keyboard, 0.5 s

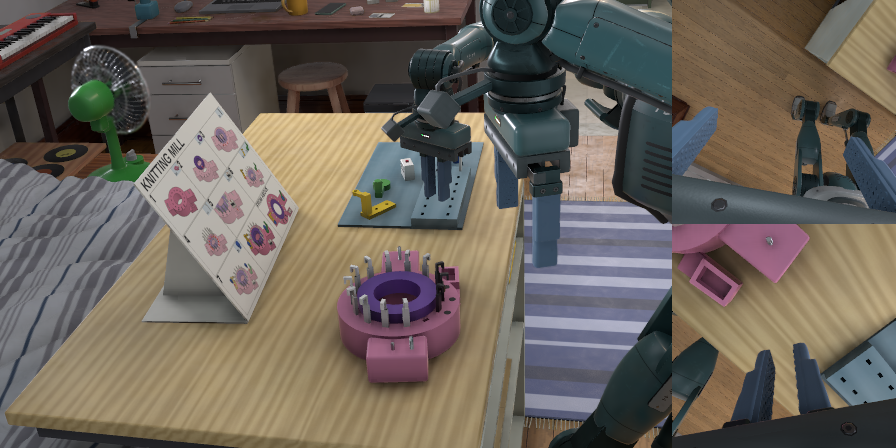R 103 665 1370, -2 100 0, -73 -1 69, 18. L 138 413 766, 0 100 0, -11 0 99, 110. Base. Camera 800, -5 46 89, 100 10 0

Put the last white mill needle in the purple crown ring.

R> d28 f3 w110 e21 j1
